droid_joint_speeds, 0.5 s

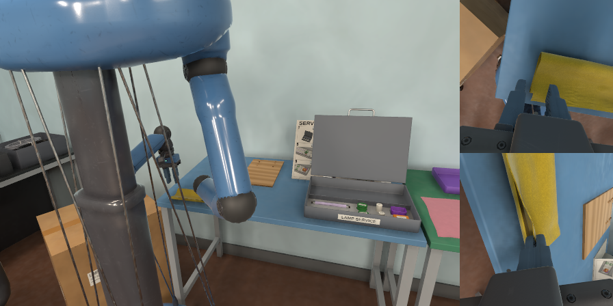R joints -42 -34 115 -39 -47 -33, 344 -116 31, 74 5 -68, 67 4 74, 2. L joints -12 -6 116 5 -108 19, 383 133 77, 1 -8 -100, 10 -99 8, 30. Torso joints 707. Base. Camera -648 -550 647, 87 33 -35, 34 -94 -6

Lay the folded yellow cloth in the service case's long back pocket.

[-0.02, -0.01, 0.00, -0.03, 0.00, 0.04, 0.81, 0.00, 0.00, 0.00, 0.00, 0.00, 0.00, 0.68, 0.000, 0.000, 0.000, 0.000]
